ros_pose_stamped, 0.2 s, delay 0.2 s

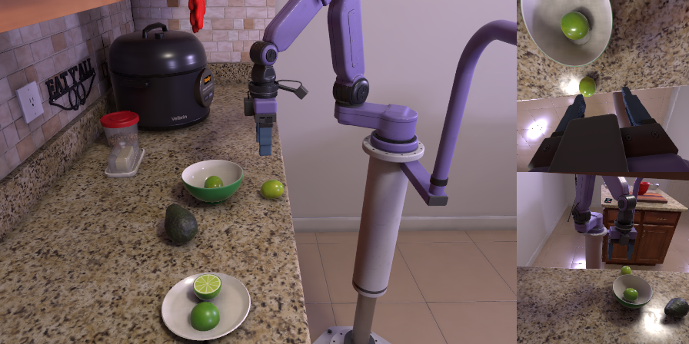R 365 120 125, 0 0 -100, 8 -100 0, 69. Camera 385 1002 512, -1 -88 -47, -100 1 -1
pose: {position: {x: 0.3654, y: 0.1200, z: 0.1251}, orientation: {x: 0.999, y: 0.042, z: 0.000, w: 0.002}}
gripper: {position: 0.0692}

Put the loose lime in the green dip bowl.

pose: {position: {x: 0.3453, y: 0.1675, z: 0.0910}, orientation: {x: 0.999, y: 0.051, z: -0.001, w: -0.002}}
